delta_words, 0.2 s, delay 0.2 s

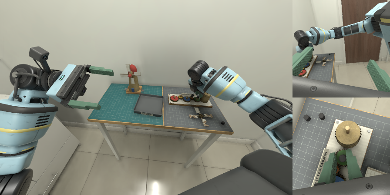R 338 398 482, 42 89 19, 41 0 -91, 20. L -127 167 233, 99 7 -11, -13 31 -94, 110. Head -17 41. Camera 463, 0 66 75, 100 0 0

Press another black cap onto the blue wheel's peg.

R right 17 up 60 away 15 tipnear 1 ccw 9 tipleft 1 L right 0 E499500
